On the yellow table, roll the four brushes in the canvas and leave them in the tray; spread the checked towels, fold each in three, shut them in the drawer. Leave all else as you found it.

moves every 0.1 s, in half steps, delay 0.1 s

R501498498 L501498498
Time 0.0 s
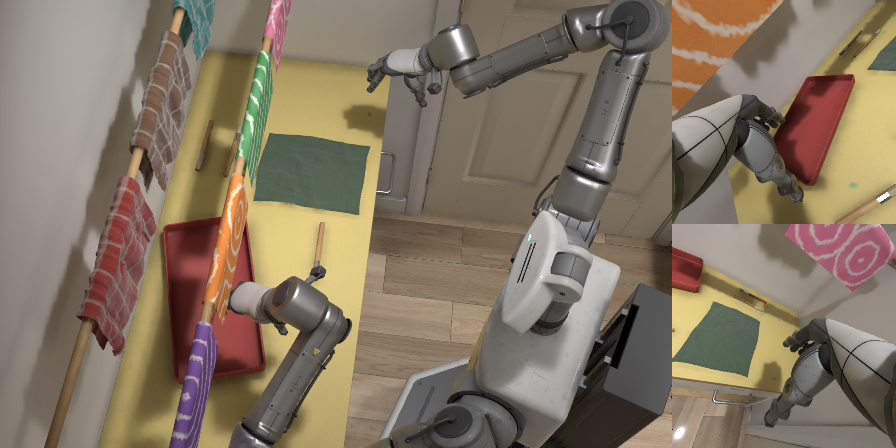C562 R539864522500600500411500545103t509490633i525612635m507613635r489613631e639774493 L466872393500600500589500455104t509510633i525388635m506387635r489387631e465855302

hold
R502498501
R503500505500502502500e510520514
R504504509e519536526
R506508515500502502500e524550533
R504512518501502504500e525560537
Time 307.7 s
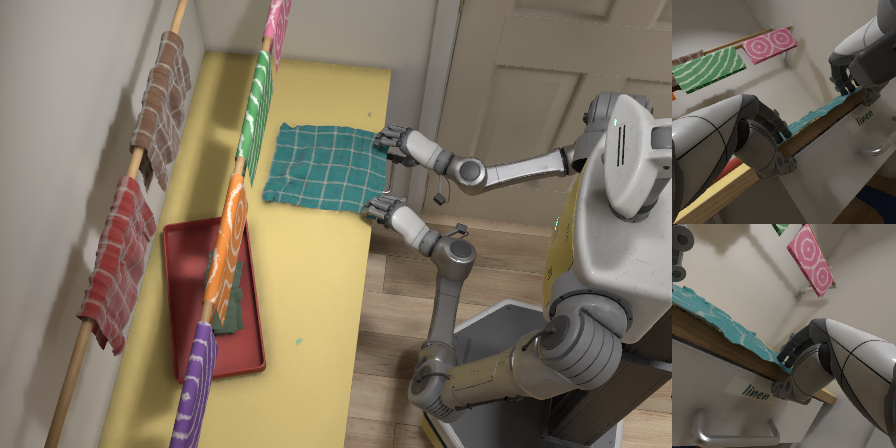C562 R535922524434564540445423533030t515527634i525574635m507573635r488573632e667897508 L530923478437564544552577463030t515472634i525426636m507426636r489427632e558897362

R504492499t500503501i500497501m500495500r500494500 L504494501t501496500i499506499m500506499r500506500
R504492499i500497501m500495500r500494500 L504494501i500506500m500506500r500506500
R504492499t501504500i500496500m500494500r500494500 L504494499t501497500m500505500r500506500
R504492501t501506500i500493500m500494500r500494500 L502494500t501496500i500505500m500505500r500506500
R504494501t501506500i500494500m500494500r500494500 L502494500i500507499m500506499r500506500
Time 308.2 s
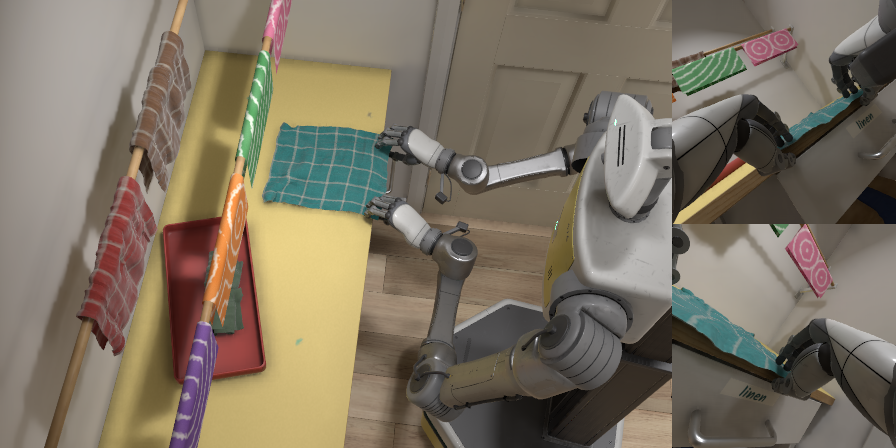C562 R536921524435564540445423533020t515532635i525569636m507567636r488564632e668897508 L530921479437564544552577463017t516466634i525433636m507433636r489436632e557897362

R504494499i500494500m500494500r500494500 L502494500t501496500m500506499r500507499
R502494500t501505500i500493500m500494500r500494500 L500494500t501496501i500506500m500506500r500507499
R498492500t501505500i500493500m500493499r500494500 L498494500t501496500i499505500m500505500r500507499
Rt501505500i499493499m500498499r500495499 L498494500t501496500i499505500m500506500r500506499
R500494498t501505500i499492499 L500496500t501494500i500506500m500506500
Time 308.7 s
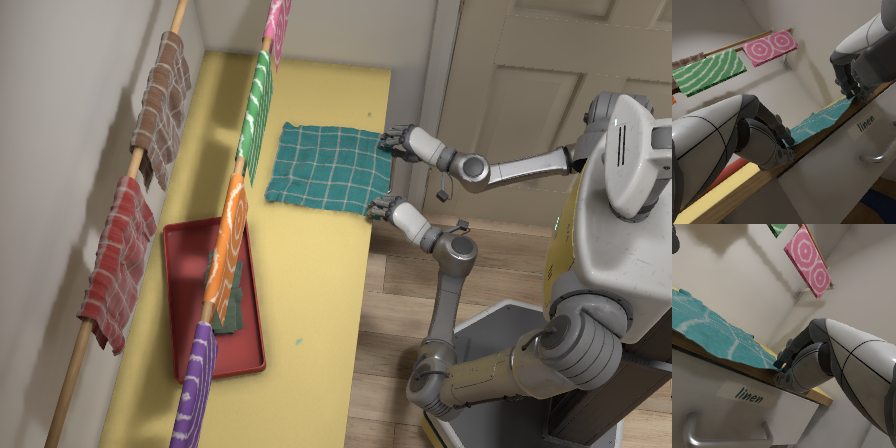C562 R536920525435564540445423533003t517540635i526559636m507559636r488555632e669897508 L530920479437564544552577463004t517460635i525441636m507440636r489444632e557897362

Rt501506500 Li500506499m500506499
Rt501506500 L501498498t501493500i500506499m499502499
Rt501508499i499497499 Lt501492499i499504499m499504498
Rt501510497i498493498m499497499 Lt502484495i497508497m499507497
Rt502520492i497486495m499493497 Lt503474489i496514494m499511495
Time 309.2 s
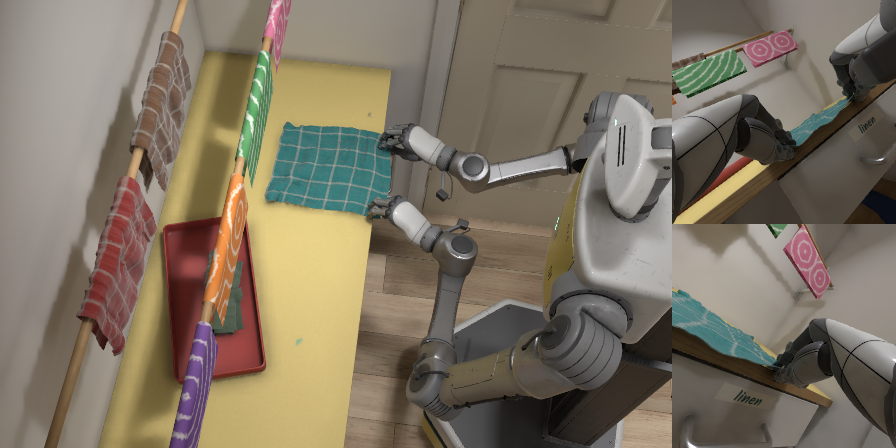C562 R536919525434564540445423533000t517543636i526558637m507560636r488552631e669897508 L530919479437564544552577463000t517459636i526445636m507442637r489447631e557896362

Rt504529487i495480492m499490496 Lt504466485i495519492m499514494
Rt504531485i495479491m500490495 Lt504467485r500501500
Rt503529486 Lt504468485
Rt503528486i492481492m500492496 Lt504467485
Rt503528487 Lt504467485
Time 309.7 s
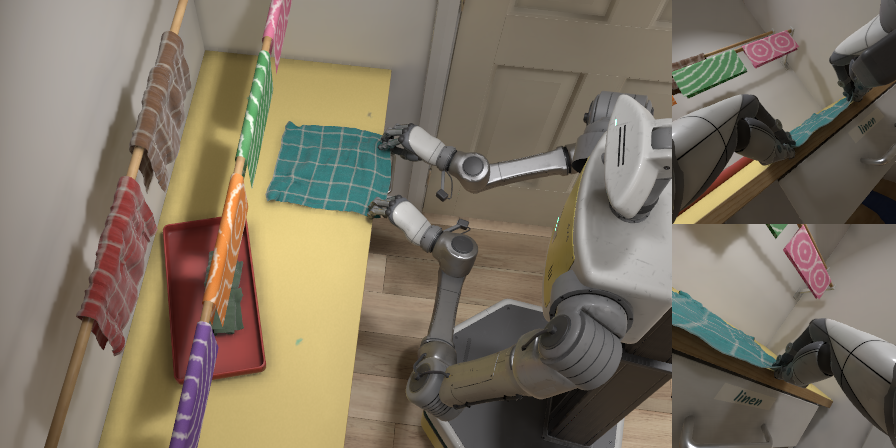C562 R536919524434564540445423533000t518548634i525557637m507556635r488552631e669897508 L530919479437564544552577463000t517458636i525445636m506443637r489448631e557896362

Rt503527487 Lt504467485
Rt503527487 L500502498t504467485
Rt503527487 Lt504467485
Rt503527487 L501502498t504467485
R506496499500500498500t503527487 L507498496500500498500t504467485
R514494499t503527487 L515494494497500497500t504467485
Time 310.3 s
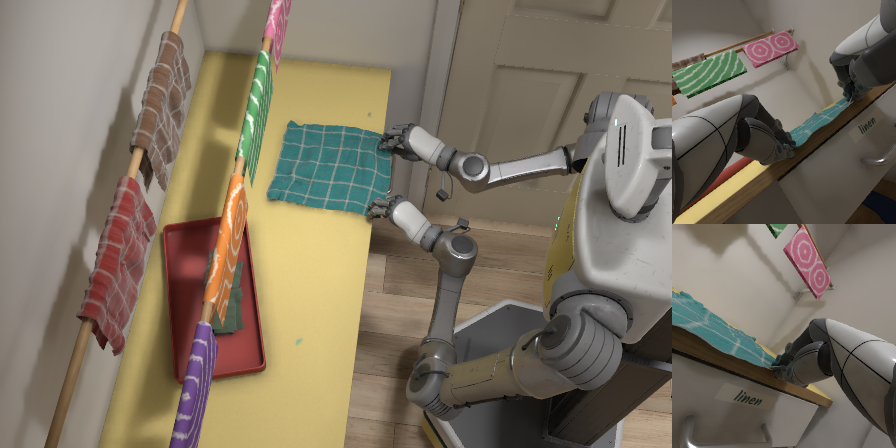C562 R536919525434564540445423533000t518548634i528557636m507556635r488552631e669897508 L530919479437564544552577463000t517457636i525445636m506443637r489448631e557896362

R524492498497498497500t503528487 L527492493497498495500t504467485
R532490496497498495500t503528487 L535490494496498493500t504467485
R536490496496498493500t503527487 L539488493497498495500t504467485
R536492496496500493500t503527486 L541490492497498495500t504467485e517508502
R534494494496500493500t503527486 L539494493497498495500t504467485
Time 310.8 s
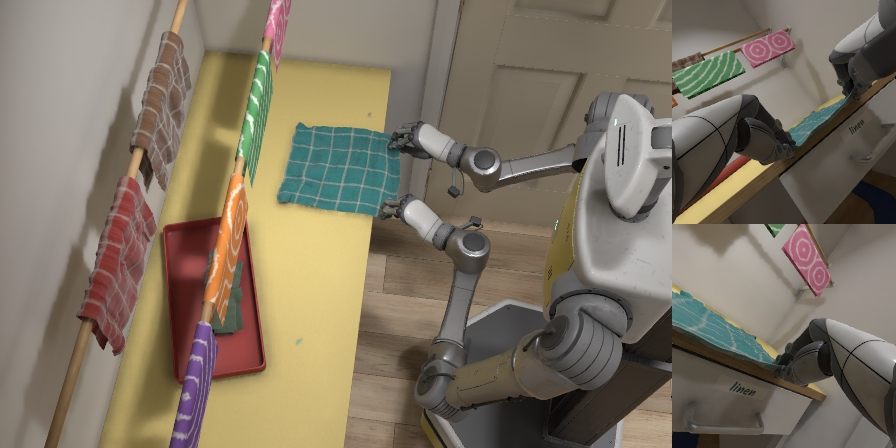C562 R543917524437569537441427535000t518548634i528557636m507556635r488552631e675894508 L538917478440568541556573461000t517457636i525445636m506445636r489449631e561899362

R534494494497498495500t503527487 L540494495494500493500t504467485
R535494494497498495500t503528487e529480511 L542494494494500493500t504467485
R536494496497500495500t503528487e529478511 L542494494497498495500t504467485
R528496495499500494500t503528487e522484507 L534498494497498495500t504467485i495519492
R520496497499500496500t503528487 L523498494t504467485
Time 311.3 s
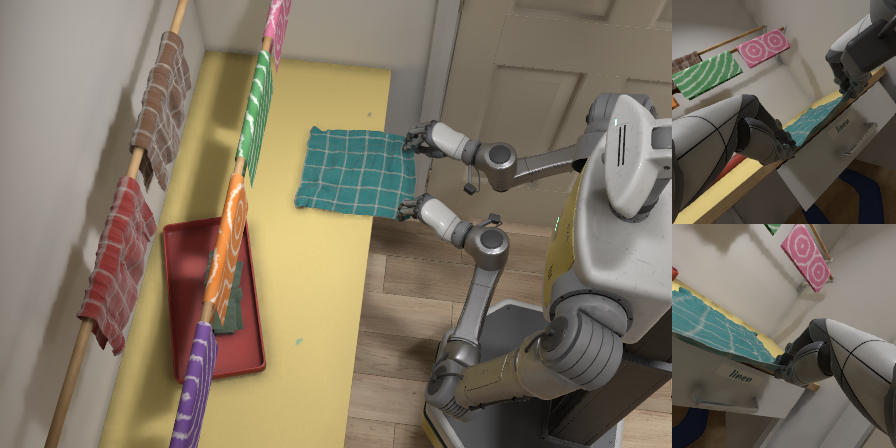C562 R552916523441573534437432537000t518548634i528557636m507556635r488552631e683889510 L549916477443573538561568459000t517457636i525445636m506445636r489449631e567901363

R510498498t503527487 L513498495t504467485
R504498499500500498500t503527486 Lt504467485
Rt503527486m499492496 Lt504467485
Rt503527487 Lt504467485
R501498498t503528487 Lt504467485
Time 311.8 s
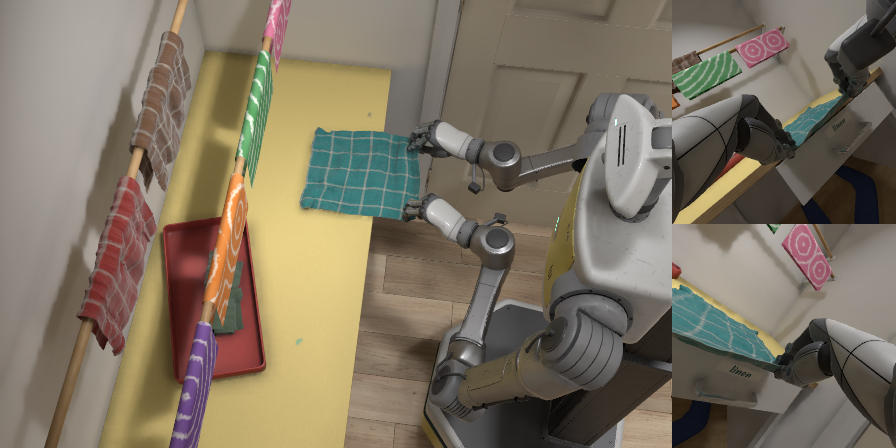C562 R554917523442575533435433537000t518548634i528556636m506556635r488552631e685888510 L551916476444574537561567459000t517457636i525445636m506445636r489449631e569902363

Rt503528487 Lt504467485
R501496498t503528487 L500498498500500498500t504467485
R498490500498500499500t503527487 L498490499497500497500t504467485
R496482501496498493500t503527486 L496480499494498493500t504467485
R490472502495496489500t503527486 L490468500491496488500t504467485
R486464501492496485500t503527487 L484462502490496484500t504467485e493494520
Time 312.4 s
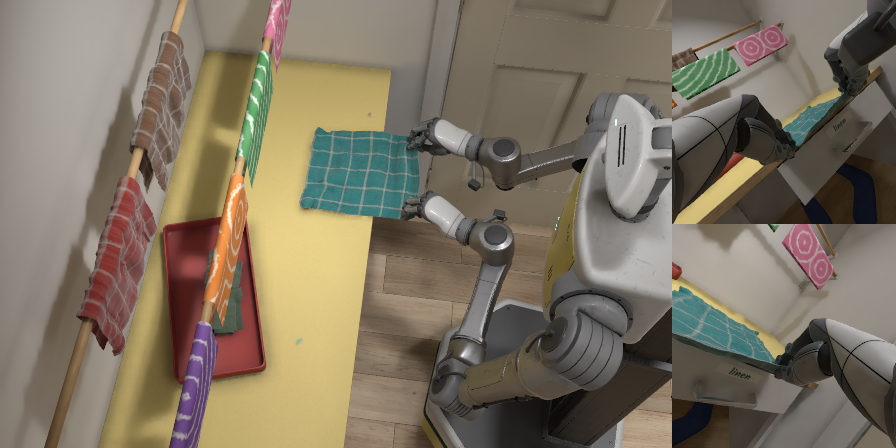C562 R553914523444577531433436537000t518548634i528556636m506556635r488552631e685887512 L550914477447577535564564457000t517457636i525445636m506445636r489449631e569902364

R482464502490496482500t503528487 L478460503490498482500t504467485
R480466503491496481500t503528487 L474460504490496482500t504467485
R476470502491496481500t503527487 L470462503488496482500t504467485
R472470503491498481500t503527487 L468464504488496484500t504467485
R468474504491496480500t503527487 L466470502490496484500t504467485
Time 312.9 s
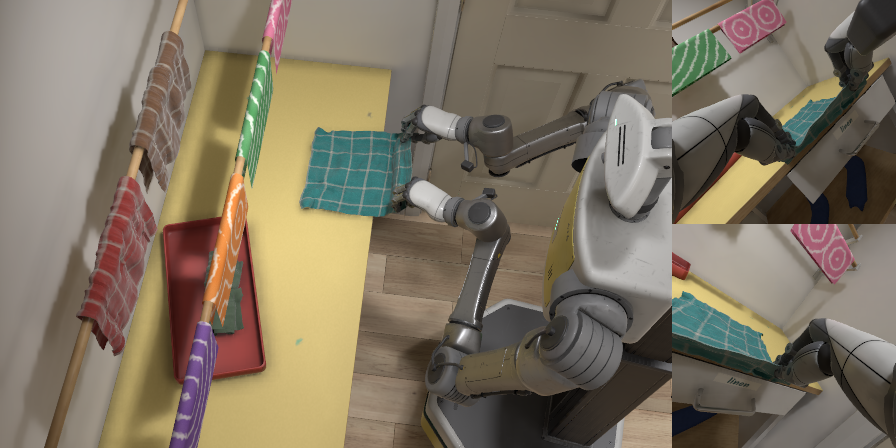C562 R548907524456587522423451539000t518549634i528556636m506556635r488552631e675881528 L544905478460588525575548454000t517457635i525445636m506445637r489449631e567900370

R466478504491496480500t503527487 L462478503490496482500t504467485
R466484504491496480500t503527487 L460488505490496482500t504467485e478482530
R466492504491496480500t503527487 L458494506490496482500t504467485
R462498503491496480500t503527487 L458496504490496482500t504467485
R462500505491496481500t503527487e435474536 L458500504489498480500t504467485
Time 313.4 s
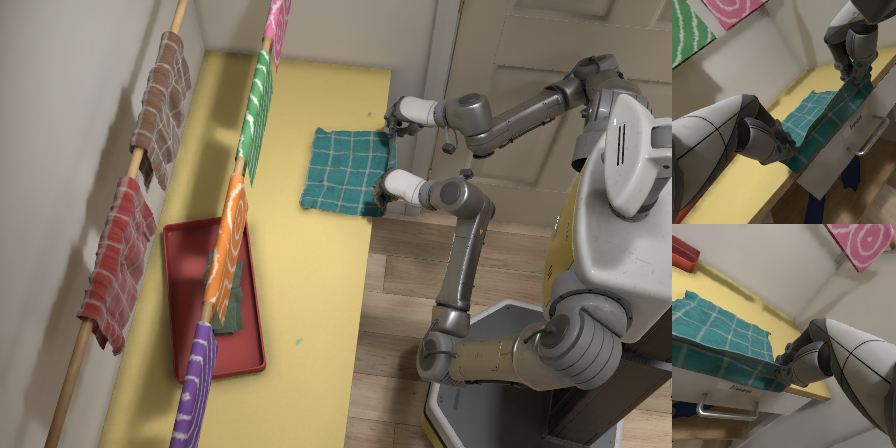C562 R540904525472595513414469540000t518549634i528556636m506556635r488552631e659875541 L534902479474595515583530453000t517457635i525445636m506445637r489449631e563897378

R464500504491496481500t503527487 L458502504490498482500t504467485e464474523
R464502504491496481500t503527487 L458504504490496484500t504468485e451466518
R464506503491496481500t503527487 L458508504490496486500t504467485e459468516
R466512504494496483500t503527487 L460516503492496485500t504468485e477478514
R470518503494496485500t503527487 L466522502492498485500t504468485
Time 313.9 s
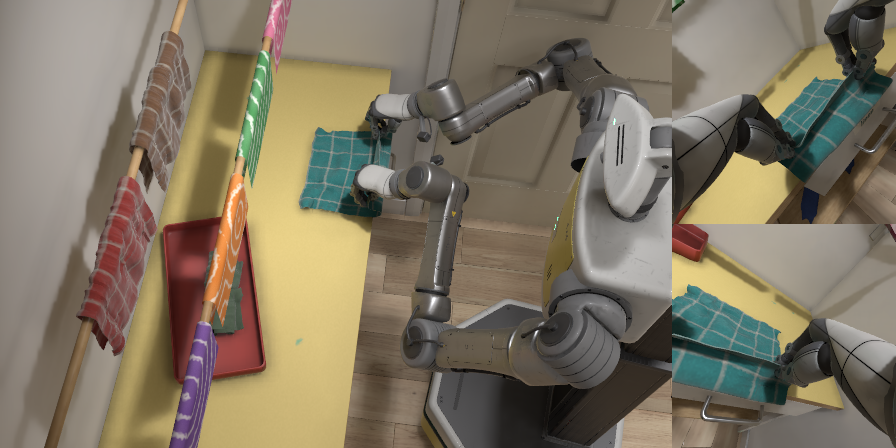C562 R530906526488599505408487538000t518549634i528556636m506556635r488552631e642869548 L523904480489599505587512453000t517457635i525445636m506445637r489449631e554890383

R474520502492496485500t503527487 L471526501493498487500t504468485
R478524503493498487500t503527487 L476532502495498489500t504468485
R484526502496498491500t503527487 L480534501496498491500t504468485
R490524500498498492500t503527487 L487530499t504468485e490494502
R494516499t503527487 L493522498497500497500t504468485e485492497
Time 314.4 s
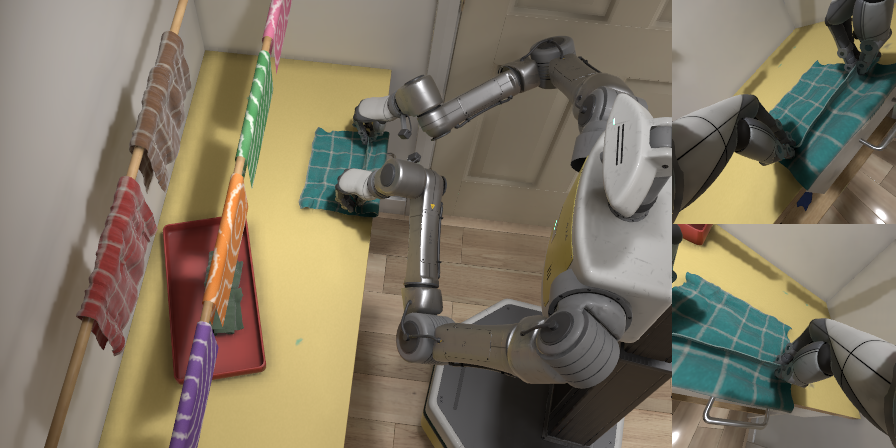C562 R525913527500600500407500536000t518549634i528556636m506556635r488552631e632868548 L516912481501600500589499454000t517457635i525445636m506445637r489449631e552888385

R498508499500500498500t503527487 Lt504468485e489494496
Rt503527487 Lt504468485
Rt503527487 L503500497t504468485
Rt503527487 Lt504468485
Rt503527487 Lt504468485
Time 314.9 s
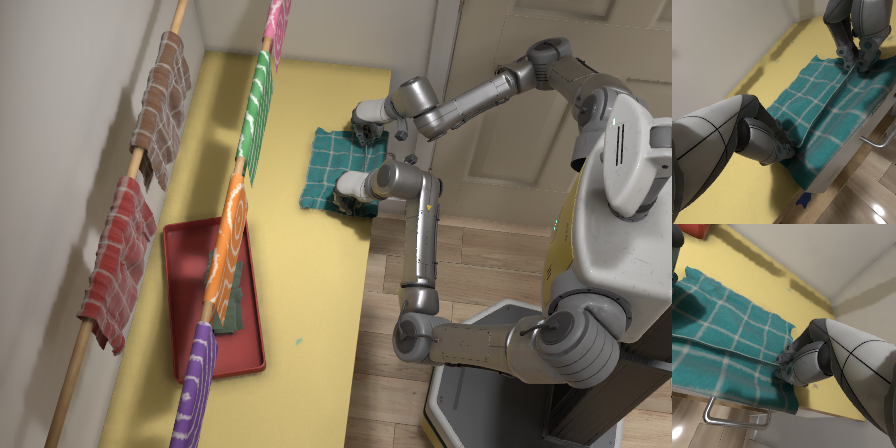C562 R524915527502600500407502536000t518549634i528556636m506556635r488552631e631869548 L516915481502600499589498454000t517457635i525445636m506445637r489449631e550887385

Rt503527487 Lt504468485
Rt503526487 L500498498t504468486
R498498500t501516492i495489495m500497497r500505501 L498498499t502478491i497510496m500504496r500495501
R496498501t498496499i497502499m500508500r500512501 L496498499t500498497i499494500m501492499r500488501
R494498501t497482500i498514500m500514500r500517501 L494500501t498512499i500486500m501483500r500483501
R494498501t496478501i498515499m500511500r500511499 L494500501t498515499i499486498m500485499r500488499
R494498501t497482501i498513499m500509501r500510499 L494498501t498515500i500486498r500491499
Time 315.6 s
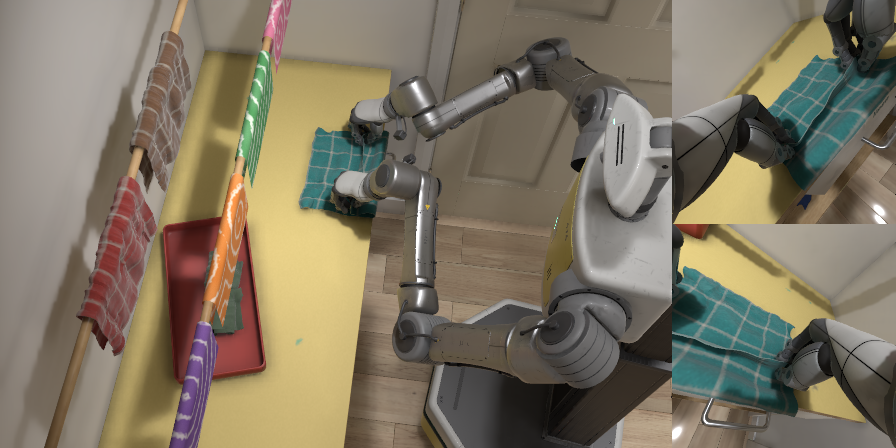C562 R523915527502600500407502536001t518545633i526561636m506563635r488562632e630869548 L515915482502600499589498454003t517457634i525440636m507437636r489438632e550886385

R494498499t499493500i499505499 L494498501t499506500i500494499m500498499r500495499
R494498499i499500500 L494498501r500496500
R494498499t500501500 L496498501i500501501
Ri500499500 L498498500
hold
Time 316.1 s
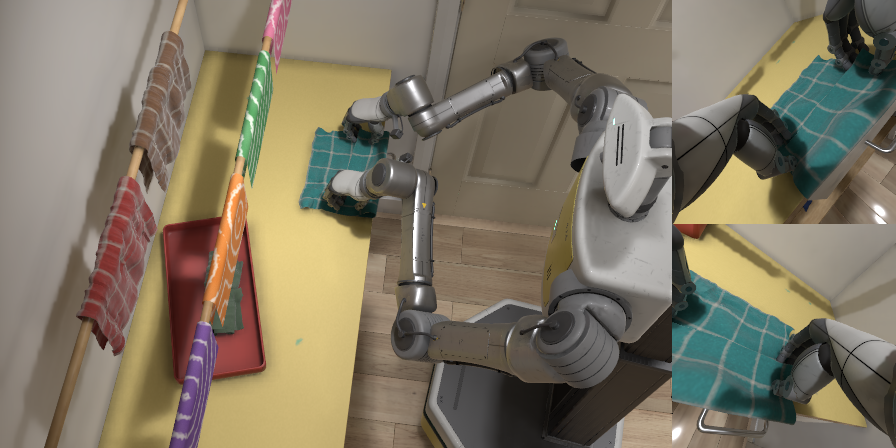C562 R521915528502600500407502536027t515529634i525572636m506572636r488572631e628869548 L513915482502600499589498454027t515471634i525428635m507428635r489428631e550886386

hold
hold
R496498499 L496498499
R488498501 L487498499
R482498500 L480498501
R477498499 L478498501
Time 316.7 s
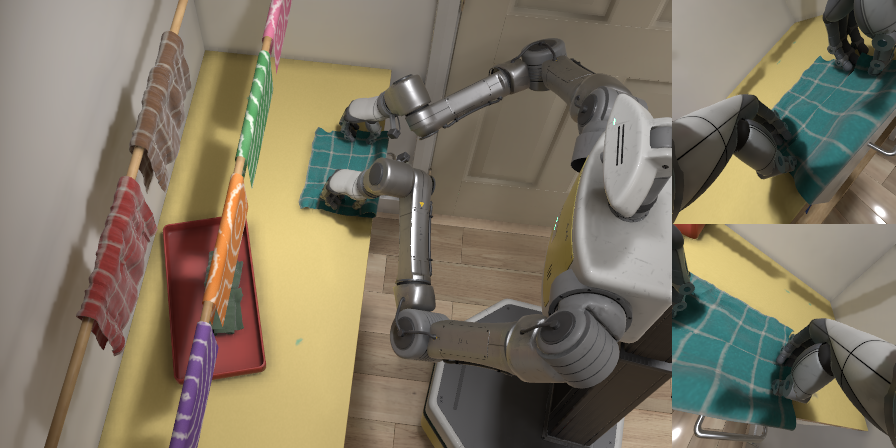C562 R519915528502600500407502536026t515529634i525572635m506572636r488572631e627869548 L511915483501600499589498454027t515471634i525428635m507428635r489428631e549885386

R480498501 L480498501
R484496502 L485496499
R488488501 L487490499
R492482500 L492482500
R496476499 L496476499
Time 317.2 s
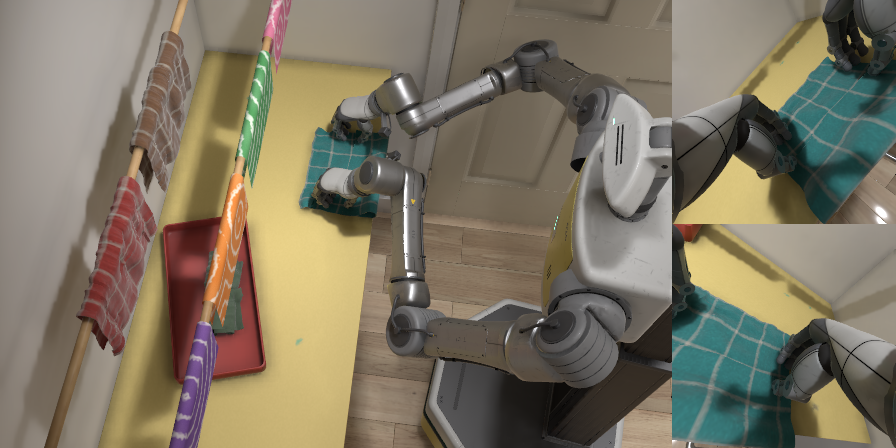C562 R514914529502600499407502536026t515529634i525572635m506572636r488572631e623869547 L507914483502600499589498454027t515471634i525428635m507428635r489428631e547883387

R500474498 L500474498
R505474497 L505476497
R509478496 L511478495
R512482497 L514482497
R512486497 L512488497
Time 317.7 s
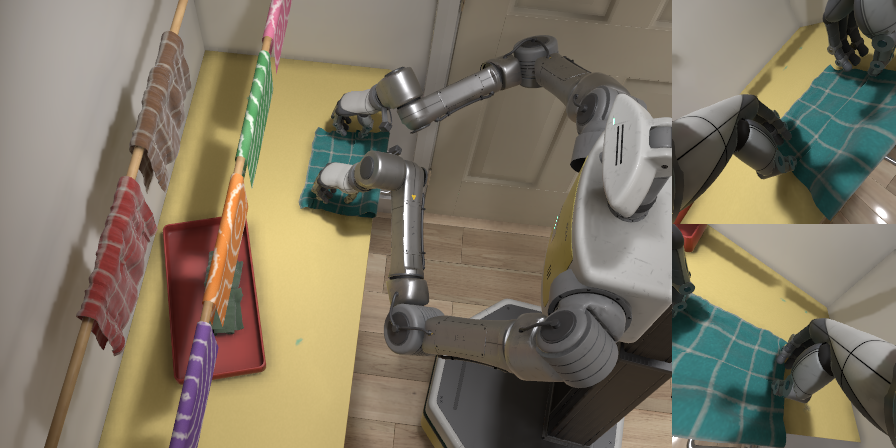C562 R515909529501600500407501536026t515529634i525572635m506572636r488572631e622867548 L507909483501600499589498454027t515471634i525428635m507428635r489428631e546882388

L508494498
R503496497 L503496497e494496499
hold
hold
hold
